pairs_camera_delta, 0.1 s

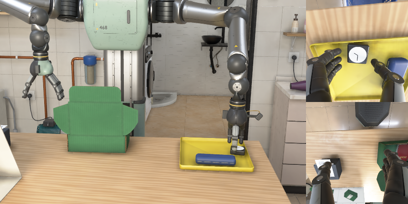R -451 -29 1686, -1 97 25, 100 2 -3, 126, tips 0 -76 145, 23 74 146, 0 74 146, -23 74 146. L 318 163 1598, -1 97 26, -22 25 -94, 74, tips 0 45 145, 23 -47 147, 0 -47 147, -23 -47 147. Base. Camera 595, 1 -97 -25

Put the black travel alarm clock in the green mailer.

R: position x=+0 y=+0 z=+1 grip=-1 thumb thumb_x=+0 thumb_y=+0 thumb_z=+0 index index_x=+0 index_y=+0 index_z=+0 middle middle_x=+0 middle_y=-1 middle_z=+1 ring ring_x=+0 ring_y=+0 ring_z=+0 | L: position x=+0 y=+14 z=+5 rotation rx=-0.2 ry=+0.0 rz=+0.0 grip=-14 thumb thumb_x=+0 thumb_y=-4 thumb_z=-1 index index_x=+0 index_y=+5 index_z=+0 middle middle_x=+0 middle_y=+5 middle_z=+0 ring ring_x=+0 ring_y=+5 ring_z=+0 | base forward=+0 left=+0 turn_left=+0.0
